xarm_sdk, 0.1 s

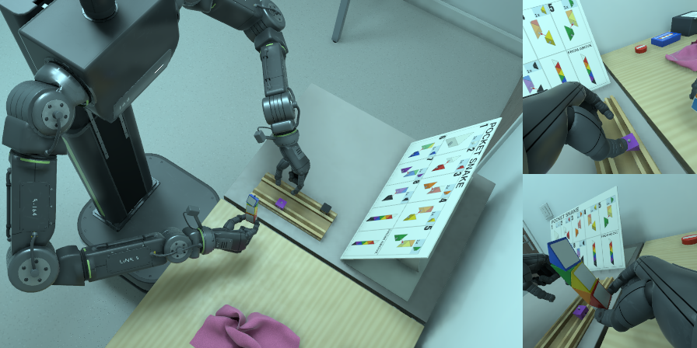R 451 -46 90, 0 89 -45, 99 5 10, 10, tips 13 24 104, 13 54 105, 5 38 53, -9 36 47, -18 35 43. L 474 82 91, 1 -47 -88, -100 2 -3, 19, tips 13 -17 104, 13 -62 105, 5 -36 63, -8 -34 56, -18 -33 50. Base. Camera 700 -488 1292, -22 41 -88, 83 55 5
right.set_servo_cartesian([451.4, -46.0, 89.8, 167.4, -62.7, 104.2])
right.set_gripper_position(103)
right.move_thumb(12.6, 23.5, 104.0)
right.move_index(12.6, 54.0, 105.2)
right.move_middle(5.4, 37.7, 52.7)
right.move_ring(-8.7, 35.7, 46.7)
right.move_little(-18.3, 35.2, 43.0)
left.set_servo_cartesian([474.2, 82.1, 90.6, -178.3, -27.8, -92.2])
left.set_gripper_position(202)
left.move_thumb(12.7, -17.5, 104.3)
left.move_index(12.9, -62.0, 105.0)
left.move_middle(5.3, -36.4, 62.6)
left.move_ring(-8.3, -33.7, 55.7)
left.move_little(-17.7, -32.6, 50.1)
base.move(0.0, 0.0, 0.0)

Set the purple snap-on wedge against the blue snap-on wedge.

right.set_gripper_position(0)
right.move_thumb(13.6, 37.5, 100.0)
right.move_index(14.8, 39.9, 100.6)
right.move_ring(-9.0, 35.1, 47.0)
right.move_little(-18.0, 35.2, 43.1)
left.set_servo_cartesian([473.6, 81.6, 69.0, -180.0, -27.5, -89.5])
left.set_gripper_position(211)
left.move_thumb(12.7, -16.2, 104.3)
left.move_index(12.8, -62.5, 105.0)
left.move_middle(5.3, -36.5, 63.1)
left.move_ring(-8.4, -33.8, 56.2)
left.move_little(-17.2, -32.6, 50.2)
base.move(0.1, 0.2, 0.0)
